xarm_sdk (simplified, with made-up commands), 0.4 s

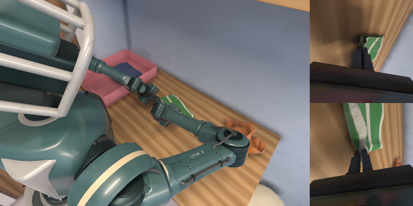R 485 -52 803, 61 -1 -79, 78 -13 61, 7. L 516 104 803, 58 -18 -79, 79 -13 61, 4. Base. Camera 19 -340 1475, 50 47 -72, 70 -72 2
right.set_servo_cartesian([485.2, -52.4, 803.1, 142.3, -4.0, 83.6])
right.set_gripper_position(55)
left.set_servo_cartesian([516.2, 104.2, 802.5, 142.6, 3.8, 77.8])
left.set_gripper_position(28)
base.move(0.0, 0.0, 0.0)

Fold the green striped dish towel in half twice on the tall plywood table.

right.set_servo_cartesian([481.0, -51.9, 794.4, 142.0, -4.5, 83.6])
right.set_gripper_position(61)
left.set_servo_cartesian([511.3, 104.9, 793.6, 142.2, 3.8, 77.8])
left.set_gripper_position(0)
base.move(-0.1, 0.0, 0.0)
